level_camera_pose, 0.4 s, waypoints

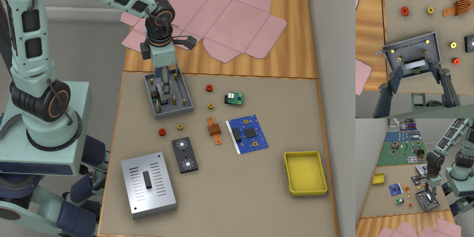R -55 1109 886, 0 100 0, 26 0 -97, 69. Base. Camera 1176, -1 82 57, 100 1 0
R486777471500600500526500403069 B500500500

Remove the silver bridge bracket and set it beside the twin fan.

R486784471500600500526500403069
